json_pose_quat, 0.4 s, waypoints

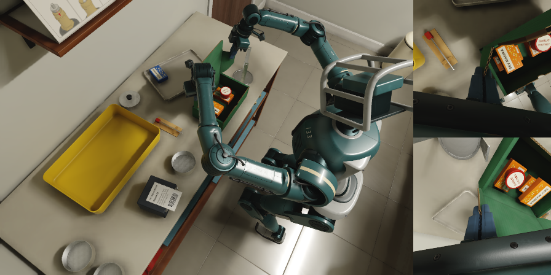R 562 -189 190, 19 18 -97, -68 73 0, 2. L 557 96 191, 19 -16 -97, -65 -76 0, 2. Base. Camera 199 660 1071, 22 -43 -88, -84 -54 5
{"right": {"position": [0.562, -0.189, 0.190], "rotation": [0.121, -0.362, 0.923, 0.050], "gripper": 0.002}, "left": {"position": [0.557, 0.096, 0.191], "rotation": [0.043, 0.930, -0.346, 0.118], "gripper": 0.002}, "base": [0.000, 0.000, 0.000]}

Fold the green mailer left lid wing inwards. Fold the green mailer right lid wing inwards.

{"right": {"position": [0.556, -0.178, 0.184], "rotation": [0.115, -0.213, 0.970, 0.032], "gripper": 0.000}, "left": {"position": [0.552, 0.085, 0.186], "rotation": [0.026, 0.973, -0.196, 0.119], "gripper": 0.000}}
